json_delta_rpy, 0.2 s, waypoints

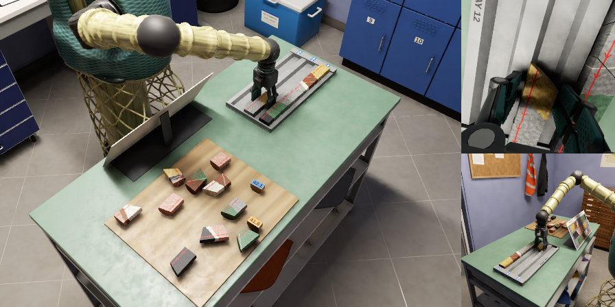R 652 36 40, -1 0 -100, 99 -13 -1, 59. Base. Camera 1223 -1081 1210, -35 54 -77, 84 54 0

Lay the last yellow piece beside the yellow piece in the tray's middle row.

{"arm": {"position": {"x": -0.1, "y": -1.6, "z": 21.8}, "rotation": {"roll": 0.0, "pitch": 0.0, "yaw": -0.5}, "grip": 0.48}, "base": {"forward": 0.1, "left": 0.0, "turn_left": 0.0}}
